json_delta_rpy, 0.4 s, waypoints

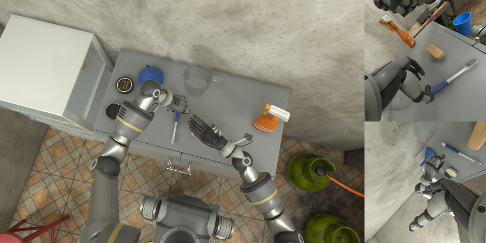R 538 49 239, 26 61 74, 30 68 -67, 81, tips 13 -11 103, 18 87 105, 3 89 105, -11 89 102, -23 85 87. L 599 154 65, 0 0 -100, -9 100 0, 17, tips 13 -19 90, 14 -60 92, 5 -37 62, -8 -34 55, -18 -33 50. Camera 331 70 1064, 23 6 -97, 25 -97 0

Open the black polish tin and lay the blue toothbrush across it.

{"right": {"thumb": {"thumb_x": 0.1, "thumb_y": -0.1, "thumb_z": 0.2}, "index": {"index_x": 0.0, "index_y": 1.9, "index_z": -0.7}, "middle": {"middle_x": 0.1, "middle_y": -0.1, "middle_z": -0.1}, "ring": {"ring_x": 0.1, "ring_y": 0.2, "ring_z": 0.0}, "little": {"little_x": 0.1, "little_y": 2.3, "little_z": -1.1}}, "left": {"position": {"x": -0.8, "y": 4.6, "z": -69.9}, "rotation": {"roll": 0.0, "pitch": -0.1, "yaw": -0.5}, "grip": 0.22, "thumb": {"thumb_x": 0.0, "thumb_y": 0.1, "thumb_z": 0.0}, "index": {"index_x": 0.0, "index_y": -0.4, "index_z": 0.4}, "middle": {"middle_x": -0.7, "middle_y": 0.0, "middle_z": 0.1}, "ring": {"ring_x": -0.3, "ring_y": 0.0, "ring_z": 0.0}, "little": {"little_x": 0.3, "little_y": 0.3, "little_z": 0.4}}}
